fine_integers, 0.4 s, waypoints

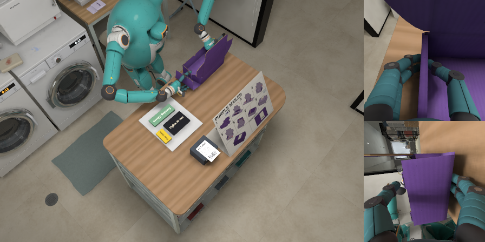R 434 -161 957, 29 93 -25, -7 -24 -97, 100, tips 0 -59 146, 12 58 147, -12 58 147. L 523 120 913, 74 -18 -64, -23 -97 0, 4, tips 0 10 145, 12 -11 146, -12 -11 146. Base. Camera 1010 -1208 2575, -26 41 -87, 88 47 -4
43377,-16111,95675,-18078,2649,-2175,10044,0,-5939,14567,1151,5800,14679,-1151,5829,14688,52295,12017,91256,27420,-3170,12745,443,0,1027,14455,1152,-1128,14605,-1152,-1123,14626,0,0,0

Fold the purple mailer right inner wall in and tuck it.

43731,-14787,96335,-19332,2774,-2093,9747,0,-5928,14567,1151,5615,14692,-1152,5565,14747,52553,12023,90127,27465,-3070,12878,0,0,91,14075,1151,-383,14370,-1152,-413,14391,0,1,1
